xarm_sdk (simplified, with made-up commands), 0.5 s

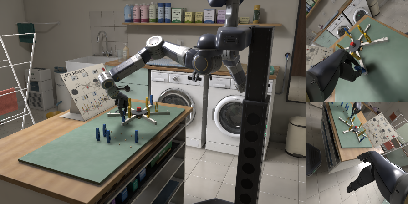R 270 -402 172, 0 0 -100, 71 71 0, 96, tips 15 -12 123, 21 106 124, 4 106 125, -13 107 122, -28 104 102. L 535 185 83, -1 -2 -100, 0 100 -2, 4, tips 15 -33 124, 16 -58 125, 7 -45 63, -10 -43 56, -22 -42 51. Base. Camera -252 1441 603, 42 -86 -30, -90 -43 -1
right.set_servo_cartesian([269.9, -402.2, 172.3, 179.7, 0.0, 135.1])
right.set_gripper_position(850)
right.move_thumb(14.9, -12.0, 123.1)
right.move_index(21.1, 105.7, 124.2)
right.move_middle(4.0, 106.3, 125.3)
right.move_ring(-12.5, 106.7, 121.6)
right.move_little(-28.1, 104.4, 102.2)
left.set_servo_cartesian([535.3, 185.2, 82.6, -178.6, -0.5, 179.9])
left.set_gripper_position(33)
left.move_thumb(15.4, -33.0, 124.0)
left.move_index(15.8, -58.3, 125.4)
left.move_middle(6.7, -45.0, 63.0)
left.move_ring(-10.0, -42.9, 56.0)
left.move_little(-22.3, -41.5, 50.8)
base.move(0.0, 0.0, 0.0)

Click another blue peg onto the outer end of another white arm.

right.set_servo_cartesian([270.1, -402.1, 172.2, 179.7, -0.1, 135.2])
left.set_servo_cartesian([535.8, 194.6, 106.3, -178.7, -0.5, 179.9])
left.set_gripper_position(124)
left.move_thumb(14.6, -25.7, 124.1)
left.move_index(14.6, -67.8, 125.2)
left.move_middle(6.7, -43.0, 66.9)
left.move_ring(-10.0, -40.8, 60.0)
left.move_little(-21.3, -40.5, 54.8)
base.move(0.0, -0.2, 0.0)
